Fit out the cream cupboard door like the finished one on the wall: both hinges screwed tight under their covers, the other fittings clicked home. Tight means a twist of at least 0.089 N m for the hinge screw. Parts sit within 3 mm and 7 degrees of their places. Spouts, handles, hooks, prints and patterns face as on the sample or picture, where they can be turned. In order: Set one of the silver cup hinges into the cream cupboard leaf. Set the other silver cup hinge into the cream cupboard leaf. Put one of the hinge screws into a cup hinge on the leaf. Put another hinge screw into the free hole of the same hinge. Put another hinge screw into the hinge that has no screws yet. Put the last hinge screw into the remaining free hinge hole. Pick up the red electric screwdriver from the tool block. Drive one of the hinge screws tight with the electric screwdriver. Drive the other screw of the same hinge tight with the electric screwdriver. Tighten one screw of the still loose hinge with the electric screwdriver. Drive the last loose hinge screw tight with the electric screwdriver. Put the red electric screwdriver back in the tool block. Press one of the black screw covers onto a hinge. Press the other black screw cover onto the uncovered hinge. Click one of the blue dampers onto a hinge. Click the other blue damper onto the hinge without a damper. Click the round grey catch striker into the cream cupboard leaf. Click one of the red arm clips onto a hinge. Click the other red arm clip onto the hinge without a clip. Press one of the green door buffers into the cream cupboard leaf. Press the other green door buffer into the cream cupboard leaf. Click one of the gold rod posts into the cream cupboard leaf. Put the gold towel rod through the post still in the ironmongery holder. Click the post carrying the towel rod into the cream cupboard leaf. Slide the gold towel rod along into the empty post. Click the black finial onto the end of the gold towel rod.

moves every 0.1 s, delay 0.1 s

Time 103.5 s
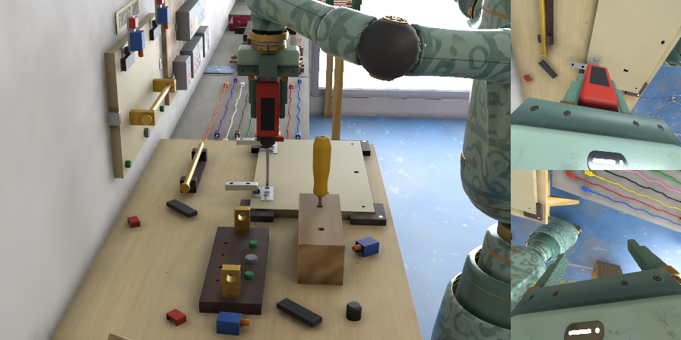C522 R554580708500600500456500590110e612554741 L507605577501600501600499495042e550560518

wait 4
L500506500499501500500
L500505500499500500500
L500503499500498500500
L500500499500497500500
L500498499500497500500
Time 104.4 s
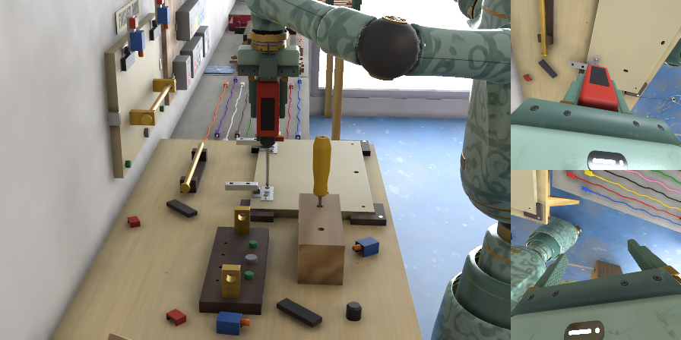C522 R554580708500600500456500590110e612554741 L507605577501600501600499496042e550560518

L500495500499498500500
L501491500
L501489500
L501489500
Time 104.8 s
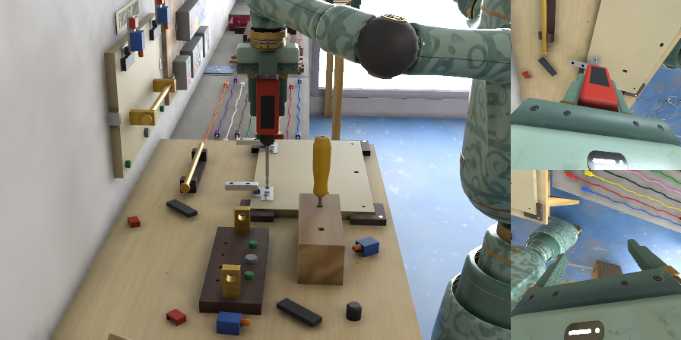C522 R553580708500600500456500590110e612554741 L507604577501600501600499500042e550558518

L500490500
hold
L501497500
hold
